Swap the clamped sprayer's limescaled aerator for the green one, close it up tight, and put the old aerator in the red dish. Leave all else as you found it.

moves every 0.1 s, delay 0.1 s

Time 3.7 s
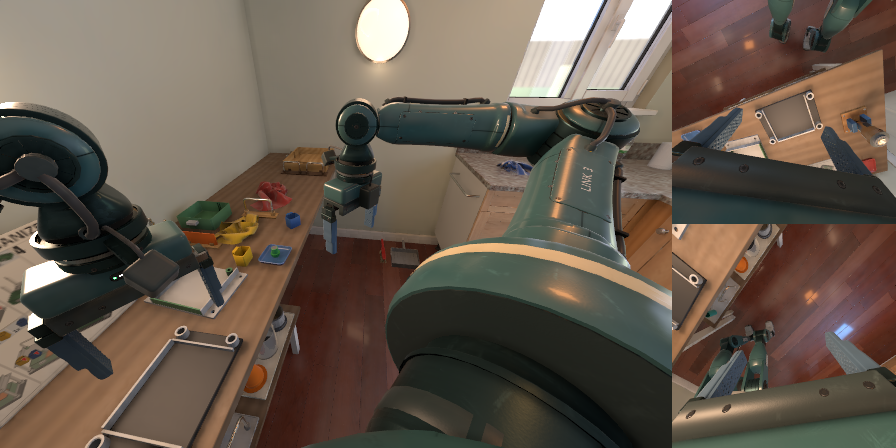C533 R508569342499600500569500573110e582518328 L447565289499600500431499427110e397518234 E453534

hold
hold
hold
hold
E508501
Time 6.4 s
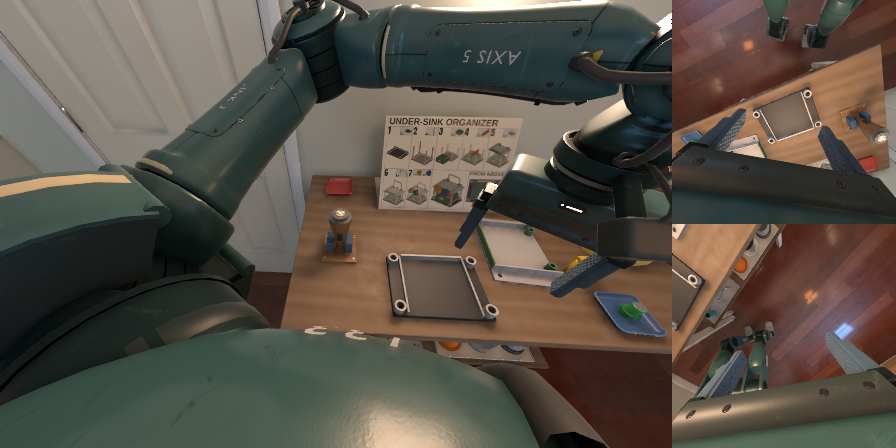C547 R614564230500600501578500438110e607513156 L553561291500600501423500564097e492514334 E538547

L462509545500508500500
L461510546500508500500
L461510546500508501500e445514512
L462510546500508501500e445511507
L462510546500508501500
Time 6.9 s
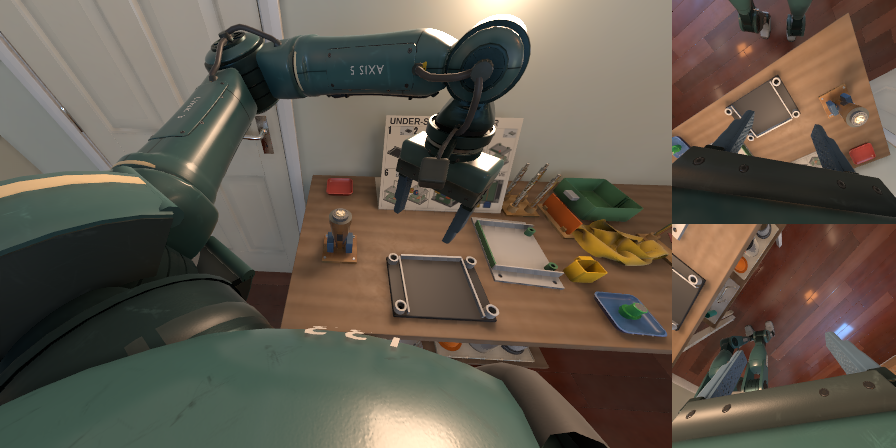C547 R614564230500600501578500438110e608513155 L533566315501600500433500574080e465522345 E538547

L462511546500508500500
L462514545500508500500
L463518544500509500500
L465524542501509500500
L469530537501509500500
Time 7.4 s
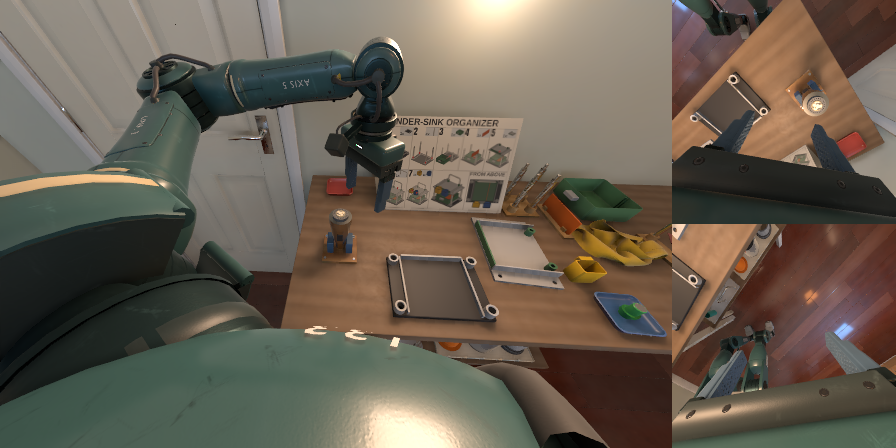C547 R614564230500600501578500438110e608513155 L512574340500600499445501584080e438530344 E538547

L480532524501507500500
L491530511500505500500e490506496
L498518503
hold
L500500500
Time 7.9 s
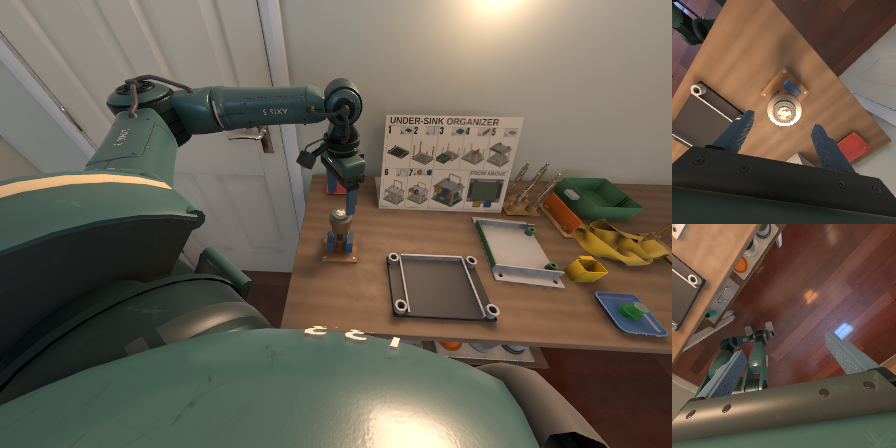C547 R614563230500600500578500438110e607512155 L503587351500600499455501589080e428535341 E538547

hold
L500502500
L500510500
L500519499
L499525499
